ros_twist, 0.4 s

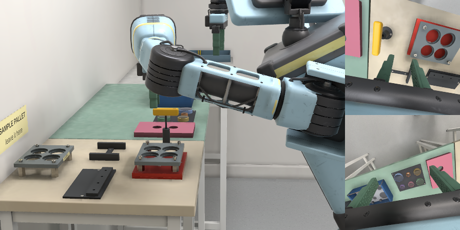R 375 -398 247, 0 0 -100, 0 100 0, 110. L 501 -9 152, 0 0 -100, -12 99 0, 36. Base. Camera 127 1398 511, 22 -94 -26, -98 -22 -2

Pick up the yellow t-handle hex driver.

right_twist: {linear: {x: 0.000, y: 0.000, z: 0.000}, angular: {x: 0.00, y: 0.00, z: 0.00}}
right_gripper: {position: 0.110}
left_twist: {linear: {x: -0.029, y: -0.142, z: -0.015}, angular: {x: 0.00, y: 0.00, z: 0.00}}
left_gripper: {position: 0.036}
cmd_vel: {linear: {x: 0.000, y: 0.000}, angular: {z: 0.000}}
